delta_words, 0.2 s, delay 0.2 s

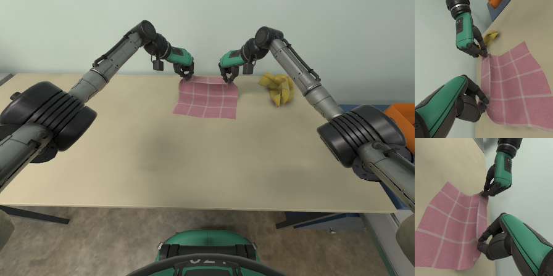R 82 371 563, 5 96 26, -90 -7 43, 0, tips 15 37 124, 17 50 125, 6 45 63, -10 43 56, -22 42 51. L -89 370 577, -2 96 27, -95 6 -30, 0, tips 7 -46 120, 18 -51 123, 6 -45 63, -11 -43 56, -22 -42 51. Base. Head 0 45. Camera 1254, 0 81 58, 100 0 0

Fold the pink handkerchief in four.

R left 4 down 6 near 33 tipnear 7 ccw 4 tipright 3t503526489i504474486m500500500r500500500l500500500 L left 2 down 7 near 31 tipnear 7 cw 6 tipleft 4t511484494i503516492m500500500r500500500l500500500 B500500500
